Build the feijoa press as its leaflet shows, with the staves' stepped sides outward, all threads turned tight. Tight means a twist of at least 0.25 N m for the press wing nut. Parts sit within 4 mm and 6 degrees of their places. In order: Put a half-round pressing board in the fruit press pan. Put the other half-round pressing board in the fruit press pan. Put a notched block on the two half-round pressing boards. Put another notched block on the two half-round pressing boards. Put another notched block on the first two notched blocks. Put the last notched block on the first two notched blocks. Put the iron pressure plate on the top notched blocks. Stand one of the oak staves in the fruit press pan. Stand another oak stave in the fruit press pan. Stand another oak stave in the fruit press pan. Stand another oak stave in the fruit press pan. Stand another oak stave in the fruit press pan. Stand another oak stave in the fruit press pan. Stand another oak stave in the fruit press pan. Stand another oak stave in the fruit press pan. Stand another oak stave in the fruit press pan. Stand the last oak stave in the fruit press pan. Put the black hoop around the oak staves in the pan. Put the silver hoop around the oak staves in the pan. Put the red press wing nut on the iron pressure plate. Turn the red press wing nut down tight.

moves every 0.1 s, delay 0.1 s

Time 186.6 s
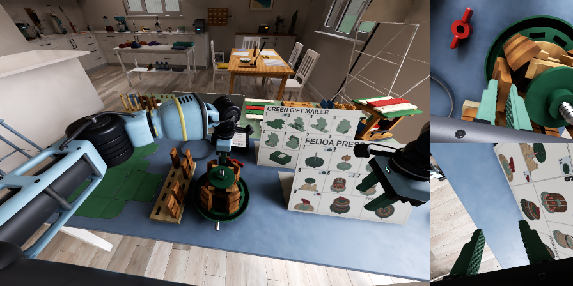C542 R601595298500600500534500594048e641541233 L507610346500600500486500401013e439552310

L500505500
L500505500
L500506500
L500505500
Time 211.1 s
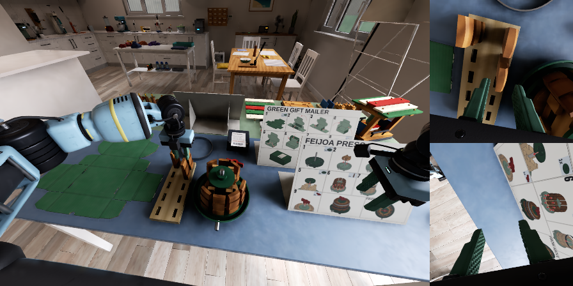C542 R601595298500600500534500594048e641541233 L466610349500600500599500487032e403551304

L500519500500499500500
L500524500500499500500
L500522500
L501514500
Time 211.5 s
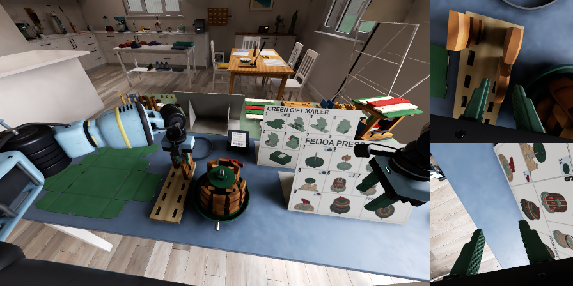C542 R601595298500600500534500594048e641541232 L466620348500600500599500489032e403555304

L501507500
hold
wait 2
L500500500500500500468
hold
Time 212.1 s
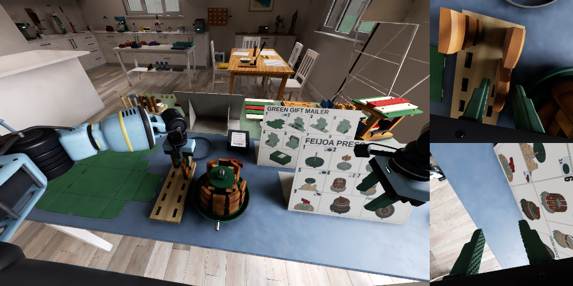C542 R601595298500600500534500594048e641541233 L466621348500600500599500488032e404556304

hold
hold
hold
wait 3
L500494500
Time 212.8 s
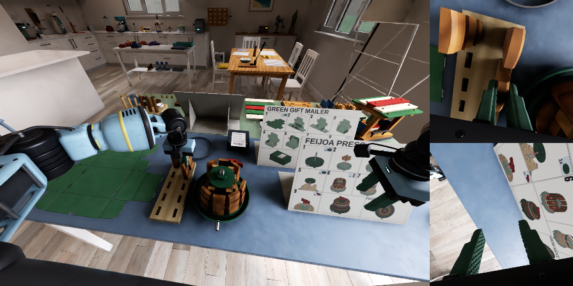C542 R601595298500600500534500594048e641541232 L466621348500600500599500488013e404556304

L500488500
L500484500
L500480500
L500468500
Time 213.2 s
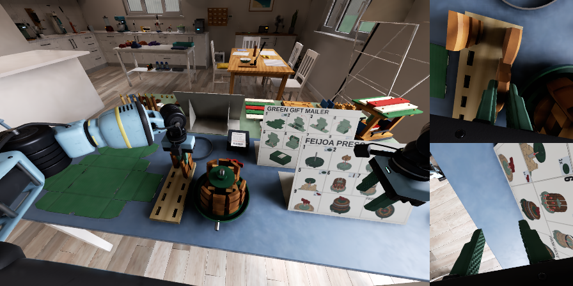C542 R601595298500600500534500594048e641541233 L466615349500600500599500488013e403553304

L501456500e499476501
L505448502
L512447504499499500500
L527455509499497500500
